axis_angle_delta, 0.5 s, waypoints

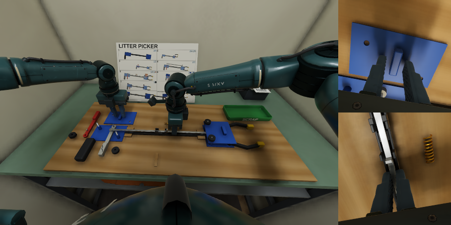R 437 -4 37, -1 0 -100, 100 1 -1, 7. L 521 251 39, -1 0 -100, 1 -100 0, 26. Base. Head 2 43. Camera 113 4 441, 73 3 -68, 4 -100 0

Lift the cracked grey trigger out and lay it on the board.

right position: 0.0 -0.2 1.6; rotation: 1.00 -0.03 0.00 4.9; gripper: 0.0
left position: -5.4 0.3 6.5; rotation: 0.18 -0.54 0.82 0.5; gripper: 4.2
base: 0.0 0.0 0.0
